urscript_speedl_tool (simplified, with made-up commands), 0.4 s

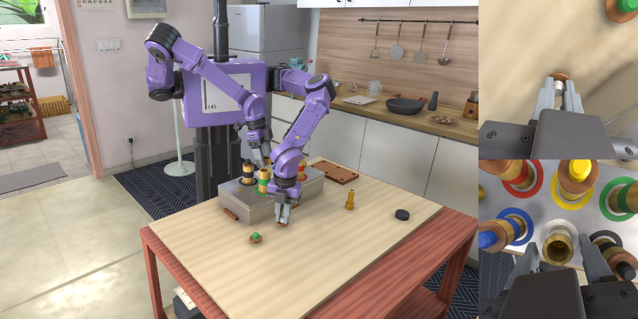R 87 490 1053, 23 97 -12, -47 0 -88, 58. L 132 592 850, 0 100 0, -91 0 41, 15. Base. Camera 634, 0 42 91, 100 1 0

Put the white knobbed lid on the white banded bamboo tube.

right: speedl(in_tool([0.028, 0.035, -0.119, -0.02, -0.03, 0.09]), a=5)
right: rq_move(99)
left: speedl(in_tool([0.000, -0.001, -0.002, 0.00, 0.00, 0.00]), a=5)
left: rq_move(255)
set_base([0.000, 0.000, 0.000])
